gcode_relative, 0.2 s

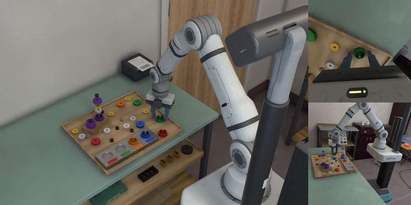R 580 -24 31, 0 0 -100, -82 -57 0, 48. Base. Camera -476 750 1161, 64 -45 -63, -57 -82 0

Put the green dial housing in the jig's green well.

G91 G1 X0.0 Y-0.3 Z0.4 A0.0 B0.0 C0.0 S28.7
